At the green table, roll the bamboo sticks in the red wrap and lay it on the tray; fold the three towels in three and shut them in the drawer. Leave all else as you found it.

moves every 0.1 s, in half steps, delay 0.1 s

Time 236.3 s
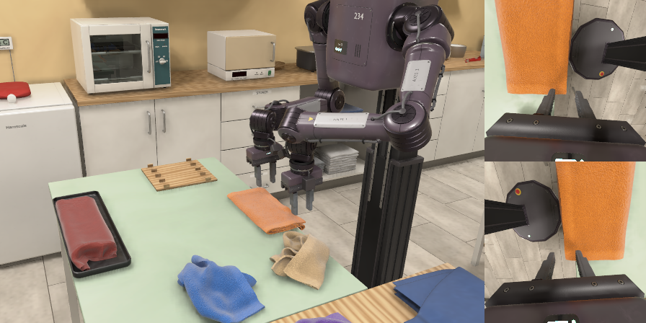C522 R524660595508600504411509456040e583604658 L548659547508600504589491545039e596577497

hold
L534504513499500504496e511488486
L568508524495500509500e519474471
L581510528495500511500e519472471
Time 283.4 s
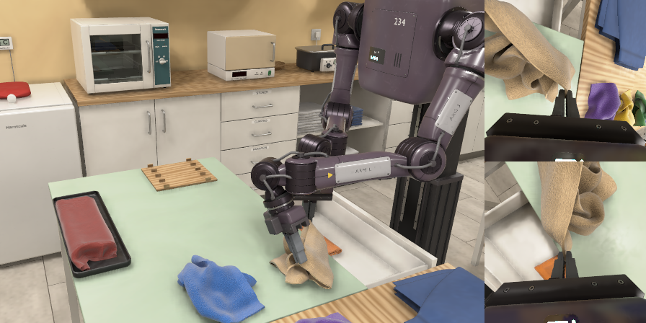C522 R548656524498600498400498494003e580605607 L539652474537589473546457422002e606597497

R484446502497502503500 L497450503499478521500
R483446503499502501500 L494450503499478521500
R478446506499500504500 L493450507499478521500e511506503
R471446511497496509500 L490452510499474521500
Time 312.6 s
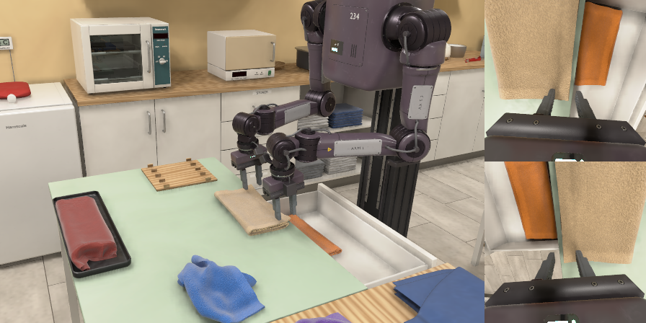C522 R514662595512599506411514455040e574605653 L537663546512599506589486544039e620606551

L507498504
hold
hold
R483500486 L479500499
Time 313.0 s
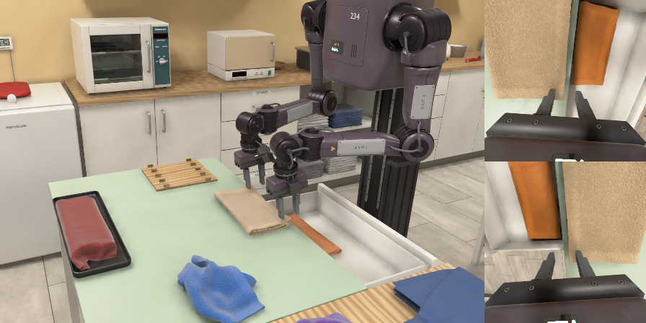C522 R516662596512599506412514455040e575605654 L539662547512599506589486544039e622606551

R468502472 L462502497
R475506479 L472508498
R493512493 L493512499
R504514501 L503512500
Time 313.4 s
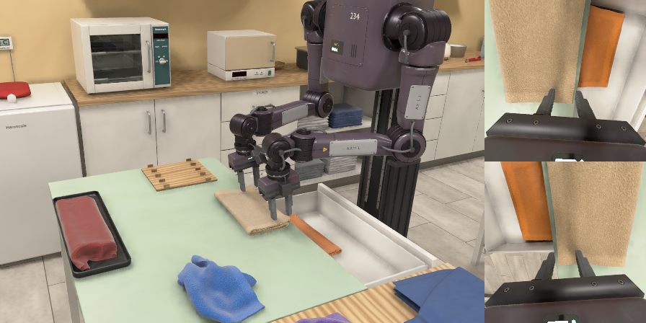C522 R511663592513599506412514455040e571606650 L533663546513599506589486544039e616606551

R509510503 L506510503
R514506503 L514506505
R521504504 L523504505
R526502505 L528502505
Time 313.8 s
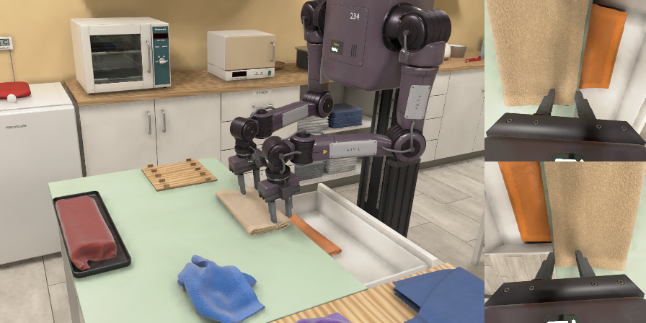C522 R512665592512599506412514455040e571605651 L534666546512599506589486544039e617606551

R526500505 L531500505
R527500506 L530500504
R527500506 L528502505
R527500504 L528500508
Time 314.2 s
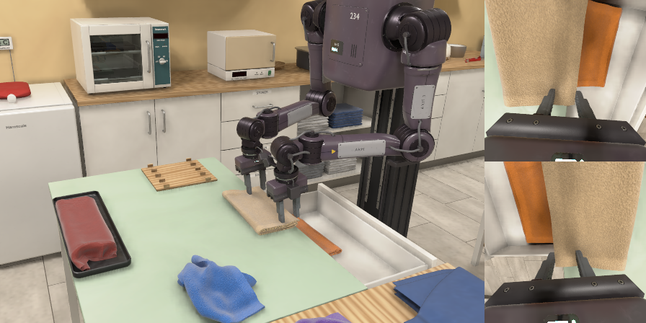C522 R517666593512599506411513455041e575605654 L540666547512599506589487544039e623605551

R524498504 L527498506
R520488505499500504500 L521488504499500504500
R514476505497500509500 L513474504497500509500
R511468505496500510500 L510468507496500510500
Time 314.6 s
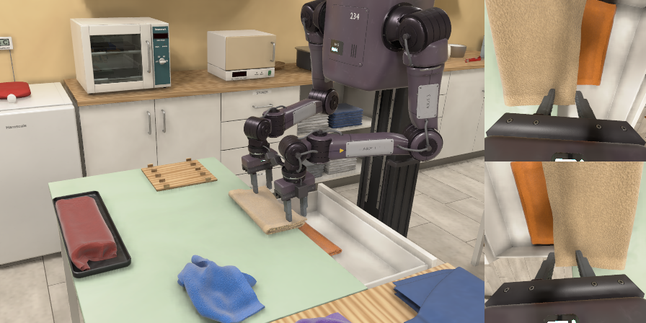C522 R522665594511599505411512455040e577604658 L545665548510599505589488545039e629605551

R510468504495500509500 L507470504495500509500
R506480503 L504482501497500506500
R501494501499500501500 L501492501
R500500500
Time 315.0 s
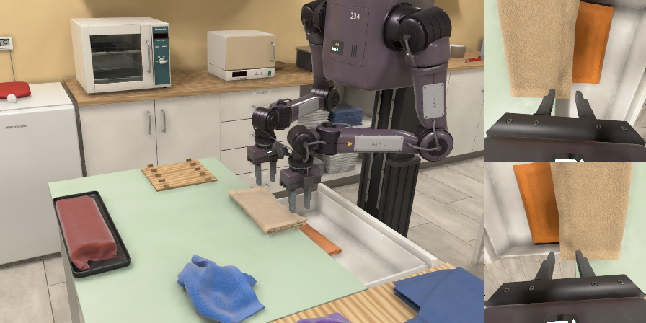C522 R524659595505600502411505455040e579603663 L547659549504600502589495545039e634604549

hold
hold
R509500503495500514525 L507502504493500513525
R517502505488500527500 L513502510486500526500
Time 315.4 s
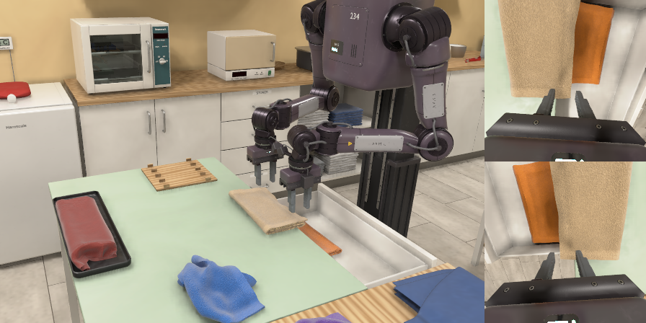C522 R524659595505600502411505455040e579603663 L546659549504600503589495545039e634604549

R521502507484500531500 L519502515484500531500
R521500504484500531500 L517500517484500531500
R518500501484500529500 L512500514486500529500
R514500500486500526500e385462553 L509502511488500527500e485470397
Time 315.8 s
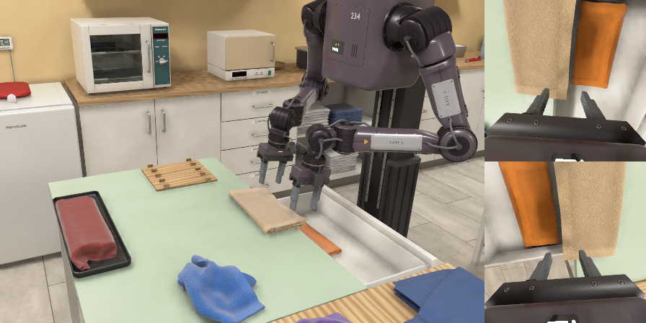C522 R528659596482598492412480456060e569597684 L550659552483598491588520544064e645598532

R517500500486500523500e386466521 L510502513489500526500e466476414
R520502505488498521500e398474497 L514500511489500523500e456482436
R519502509491500521500e420486476 L517500511489500520500e451490456
R521500509488500524500e454506461 L519500512488500524500
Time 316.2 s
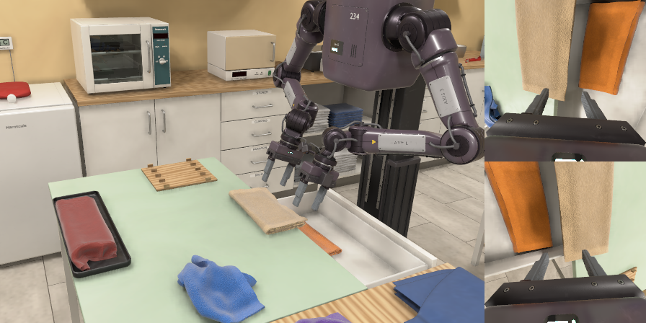C522 R531659595464592482418460459065e544590690 L551660554464592483582540541064e638593513

R523500508486500529500e496522463 L519500512486500529500
R516504507488500530500e531526477 L514504508484500529500
R506508503488500530500e545522490 L504508504484500529500e514516535
R500512500486500529500e548518499 L499510501486500529500e528514538
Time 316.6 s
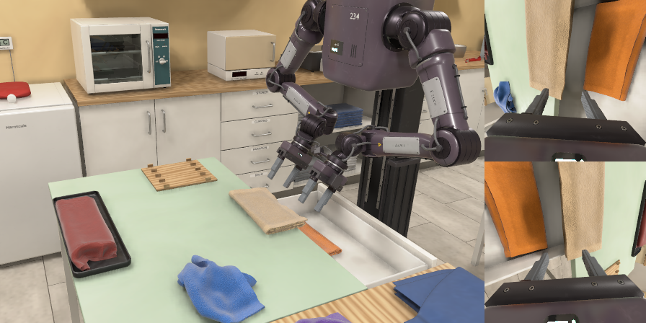C522 R534660597447580473428440464065e541593684 L554660556446580474572560536064e632594512

R497512500485500530500e547514500 L499512499486500529500e529510539
R499512499485500530500e547512498 L499512499486498529500e525510540
R500510500485500527500e548512496 L499512499485500527500e522510541
R500510500485500527500e548512493 L500510500485500527500e519510543
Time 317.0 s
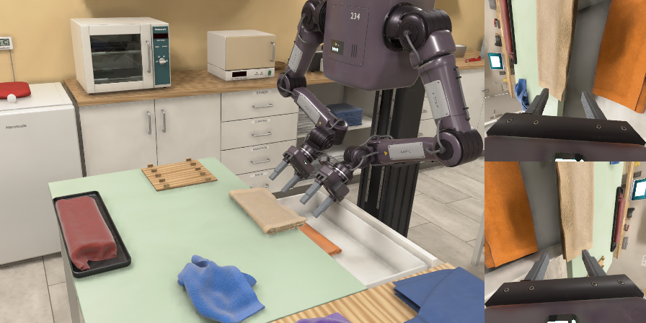C522 R533663597431563465444422471065e552596683 L554663556431563465556577529064e638597520

R500510500486500529500e549514486 L500510500485500530500e517510546
R501510501486500529500e549514483 L500510500485500530500e514510549
R500510500485500527500e549512478 L500510500486500529500e510510551
R486514492488500521500e542510476 L484514493491500521500e504510548
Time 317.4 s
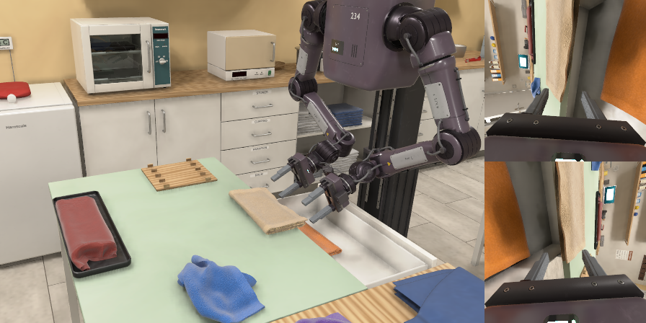C522 R533665597419543460462410480065e562599681 L553665556419542459538591519064e642599530

R469520484493500513500e532510478 L467520485493500513500e499508538
R473516485e517506485 L474516486e498506523
R489506495 L490506493
hold
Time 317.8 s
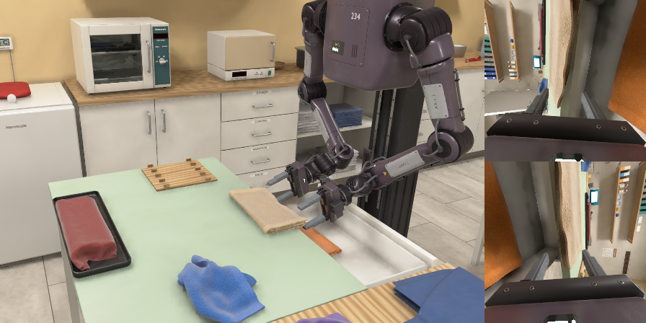C522 R528669594415531458472405486065e569601676 L549669553415530457527595514064e642601539

L501500501
hold
R500500500 L500500500
R487500493e503500497 L487498493e501500501
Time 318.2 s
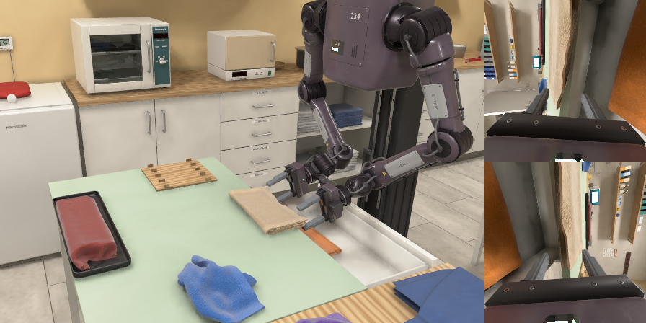C522 R528669594415531457472405486065e569601677 L549669553415531457527595514064e642601539

R473500485e504502496 L470498485e499500504
R464498482e497502494 L464500482e493502502
R463498481 L464498482
R476490488 L476490488
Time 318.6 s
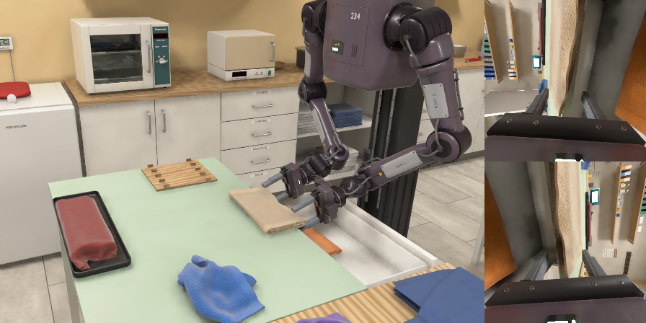C522 R523669591415531458472405486065e569601676 L543669551415531457527595514064e641601539

R493480496 L491480495
R500476500 L503476500
R503474503 L504474501
R503482503 L501482501
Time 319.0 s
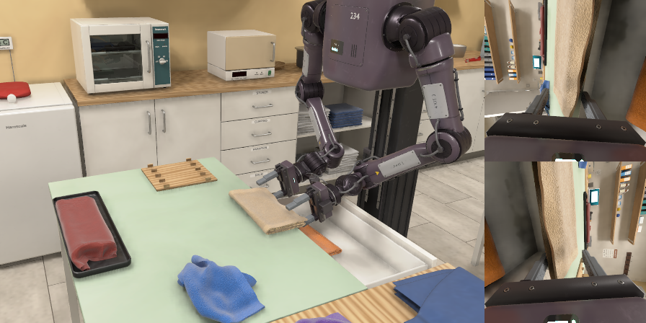C522 R520665590415531457472405486065e567600677 L540666549415531457528595514064e641601537

hold
hold
hold
hold
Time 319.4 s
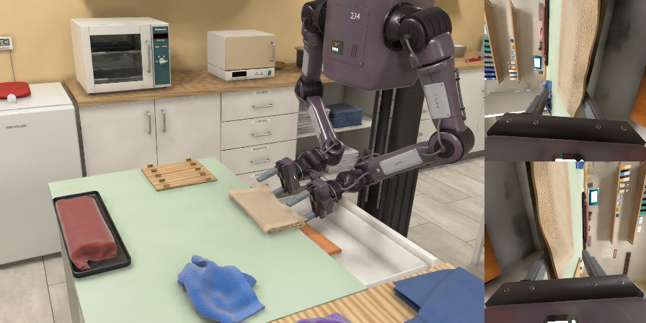C522 R520663590415531457472405486065e567600678 L540663549415531457528595514064e642600536

R501498499499500501496 L501498501500500500496
hold
hold
R501500501
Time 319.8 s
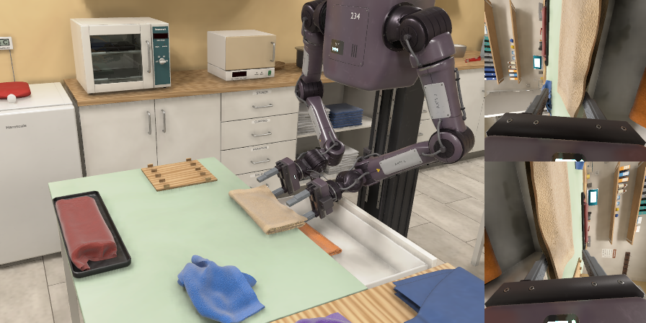C522 R520663590415531457472405487065e567600678 L540663549415531457528595514064e642600536

hold
R501500501500500500496
L503500500500500500496
R501498501500500500496
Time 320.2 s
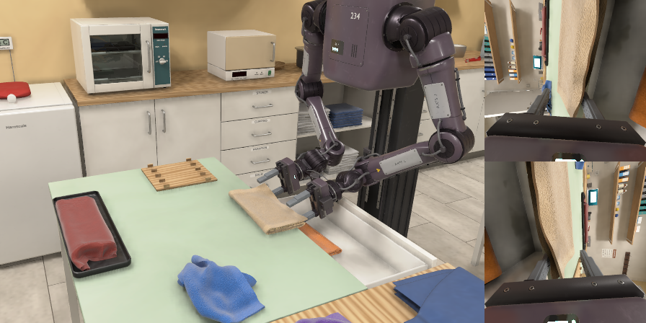C522 R520663590415531457472405487057e567600678 L540663549415531457528595514056e642600536

L500500500500500500496
R501500501500500500496
R500500500 L501498501499500501496
R500498500500500500496 L501498501
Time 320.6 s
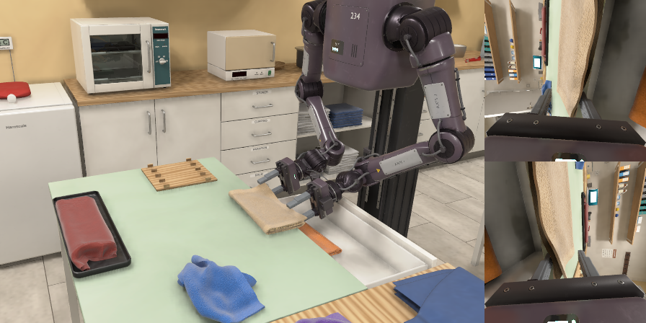C522 R520663590415531457472405486049e567600678 L540664549415531457528595514048e642600536

L501498501500500500496
R501500501501500501496
L501500499500500500496
R503498500500500500496
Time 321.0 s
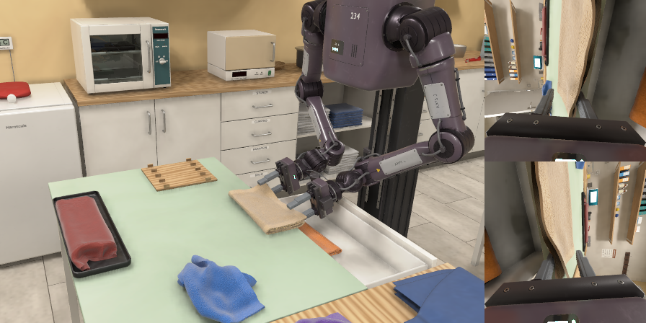C522 R520663590415531457473405486042e567600678 L540663549415531457528595514040e642600536

L501498501500500500496
R501500501500500500496 L501498501
L501500501500500500496
R500498500500500500496
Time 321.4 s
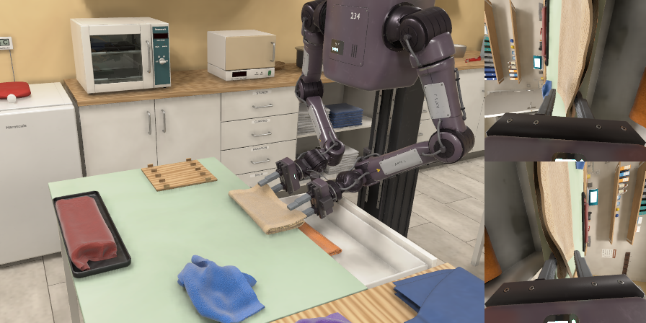C522 R520663590415531457472405486034e567600678 L540663549415531457528595514033e642600536

L500498500501500501496
R500500500500500500496
L503500500500500500496
R503498500500500500496 L501500501
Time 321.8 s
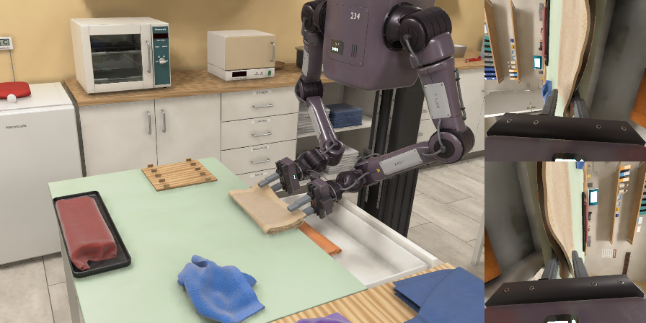C522 R520663590415531457472405486026e567600678 L540663549415531458527595514025e642600536

L501500501500500500496
R501500501500500500496
L501498501500500500496
R501498501499500501496
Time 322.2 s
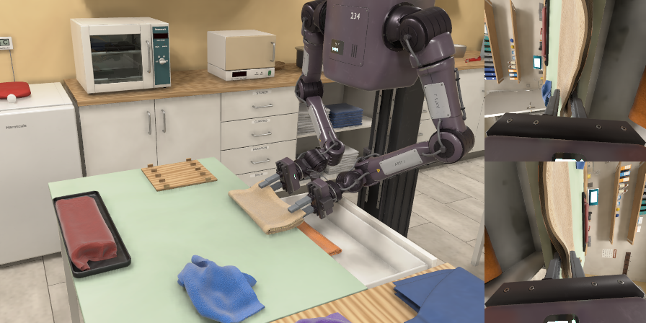C522 R520663590415531458472405486018e567600678 L540664549415531458527595514017e642600536

L501498499500500500496
R503500500500500500496 L501500499
L501500501499500501497
R500500500500500500497
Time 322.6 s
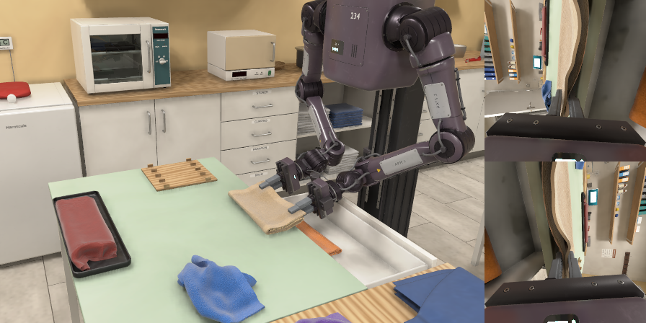C522 R520663590415531457473405486010e567600678 L540664549415531458527595514010e642600536

L501498501500500500497
hold
hold
hold
R501498501 L501500499500500500497
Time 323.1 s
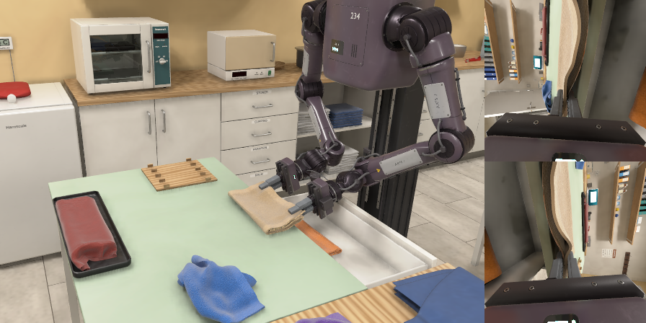C522 R520663590415531457473405486008e567600678 L540663549415531458527595514008e642600536

R504494501501500499500 L503496500501500499500
R516478504504500493500 L513478504504500493500
R526464505507500487500 L526462508507500487500
R531458508510500484500 L531456508507500484500
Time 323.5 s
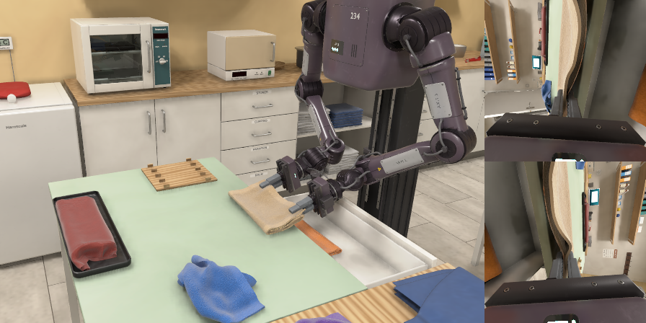C522 R521661590416533458470406485008e567599680 L541662549416534458530594515007e643599535

R531458508508500483500e511484532 L533458509508500483500
R531462513509500481500e522482532 L531464511509500481500
R531468516509500481500e523482528 L533468515509500481500
R533470515509500481500e529484525 L533470518509500481500
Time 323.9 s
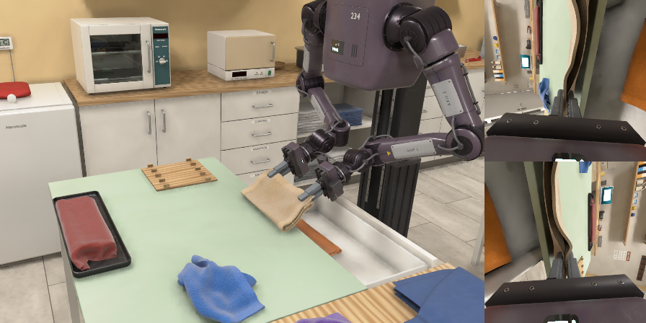C522 R528652592421547460458412479008e569596687 L548653551421547461542588521007e650595529

R530478515509500481500e533486520 L530478515509500481500
R521508512508500486500e521492509 L521508509507500484500
R513536507504502490497 L511536505505500489500
R507548504503502491500 L507548504505498491500
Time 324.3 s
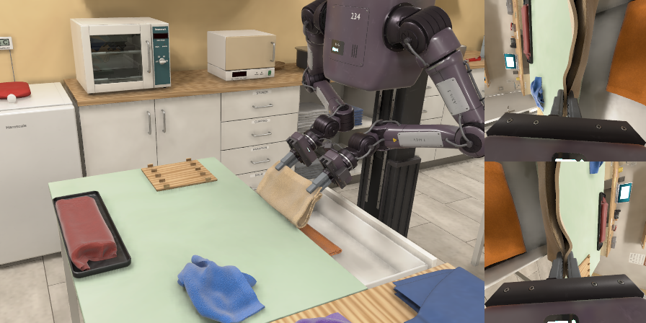C522 R534649595428560464447420473008e575593691 L554649554428559464553581526007e654592528

R504548504504500493500 L506548503504498493500
R500542500503500494506 L500542500503500494500
R494538497501500499506 L494538497
R493536496 L493536496
